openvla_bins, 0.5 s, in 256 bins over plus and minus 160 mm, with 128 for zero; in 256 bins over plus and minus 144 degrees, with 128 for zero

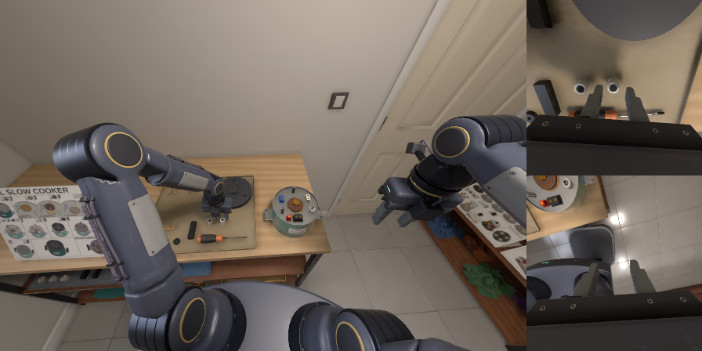R 295 103 408, 0 68 73, 99 8 -7, 48. L -178 178 753, 0 68 74, 100 5 -4, 34. Base. Camera 1593, 0 -68 -74

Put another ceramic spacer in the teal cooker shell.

128 128 128 128 128 128 110 126 135 136 128 128 128 80 128 128 128
